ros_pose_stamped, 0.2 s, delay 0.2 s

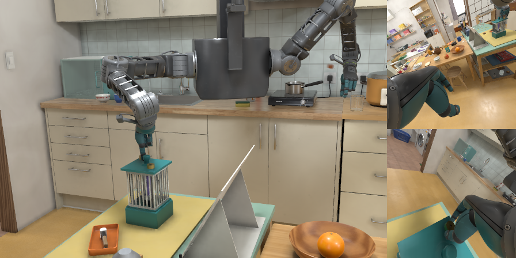R 467 -394 229, -1 0 -100, -100 -7 1, 11, tips 15 29 124, 15 64 125, 7 45 63, -10 42 56. L -17 546 332, -2 -17 -98, -99 17 0, 23, tips 15 -20 124, 15 -73 125, 7 -43 74, -10 -40 66. Base. Camera 1837 -311 644, -97 7 -23, 8 100 -3
right_pose: {position: {x: 0.4670, y: -0.3936, z: 0.2295}, orientation: {x: 0.733, y: -0.680, z: -0.003, w: 0.003}}
right_gripper: {position: 0.0109}
right_thumb: {thumb_x: 0.0146, thumb_y: 0.0285, thumb_z: 0.1242}
right_index: {index_x: 0.0154, index_y: 0.0642, index_z: 0.1255}
right_middle: {middle_x: 0.0069, middle_y: 0.0447, middle_z: 0.0631}
right_ring: {ring_x: -0.0099, ring_y: 0.0421, ring_z: 0.0564}
left_pose: {position: {x: -0.0173, y: 0.5458, z: 0.3323}, orientation: {x: 0.643, y: -0.761, z: 0.058, w: 0.065}}
left_gripper: {position: 0.0232}
left_thumb: {thumb_x: 0.0150, thumb_y: -0.0199, thumb_z: 0.1244}
left_index: {index_x: 0.0152, index_y: -0.0730, index_z: 0.1254}
left_middle: {middle_x: 0.0066, middle_y: -0.0434, middle_z: 0.0736}
left_ring: {ring_x: -0.0098, ring_y: -0.0404, ring_z: 0.0660}
base: {forward: 0.0000, left: 0.0000, turn_left: 0.000}

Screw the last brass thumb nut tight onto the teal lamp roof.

right_pose: {position: {x: 0.4674, y: -0.3929, z: 0.2291}, orientation: {x: 0.330, y: -0.944, z: -0.002, w: 0.004}}
right_gripper: {position: 0.0000}
right_thumb: {thumb_x: 0.0169, thumb_y: 0.0405, thumb_z: 0.1213}
right_index: {index_x: 0.0171, index_y: 0.0518, index_z: 0.1220}
right_middle: {middle_x: 0.0069, middle_y: 0.0448, middle_z: 0.0630}
right_ring: {ring_x: -0.0099, ring_y: 0.0425, ring_z: 0.0557}
left_pose: {position: {x: -0.0173, y: 0.5457, z: 0.3319}, orientation: {x: 0.643, y: -0.761, z: 0.058, w: 0.065}}
left_gripper: {position: 0.0234}
left_thumb: {thumb_x: 0.0146, thumb_y: -0.0198, thumb_z: 0.1244}
left_index: {index_x: 0.0151, index_y: -0.0731, index_z: 0.1248}
left_middle: {middle_x: 0.0066, middle_y: -0.0432, middle_z: 0.0732}
left_ring: {ring_x: -0.0104, ring_y: -0.0401, ring_z: 0.0657}
